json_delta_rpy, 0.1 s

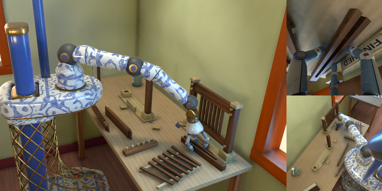R 655 -340 724, 22 -12 -97, 95 27 18, 57, tips 0 -37 147, 32 18 147, -31 18 146. Base. Camera -57 -1470 1635, 30 85 -44, 95 -32 4

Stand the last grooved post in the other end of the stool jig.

{}
